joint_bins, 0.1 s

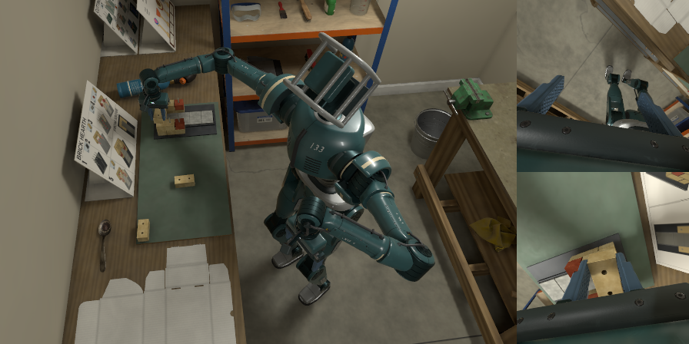R joints 53 82 -52 75 85 -90 -64, 400 -597 153, 0 0 -100, 82 -57 0, 38. L joints 123 66 -91 114 116 -111 52, 353 297 377, 0 0 -100, 0 -100 0, 110. Torso joints 474. Base. Camera 777 664 1478, -35 -48 -80, -83 56 2

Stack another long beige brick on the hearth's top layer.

128 128 128 123 128 128 115 66 128 128 128 128 128 128 128 255 128 128 128 128
